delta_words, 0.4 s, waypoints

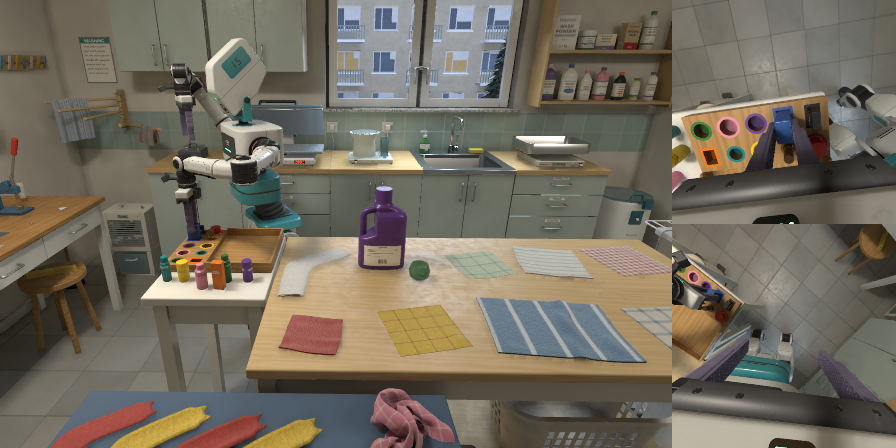R -641 295 1791, 0 100 0, -49 0 87, 128. L -557 602 1477, 0 100 0, 1 0 100, 28. Base. Camera 681, 0 37 93, 100 0 0

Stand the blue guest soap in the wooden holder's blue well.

R down 1 L left 1 down 10 cw 1 close 3 B500500500
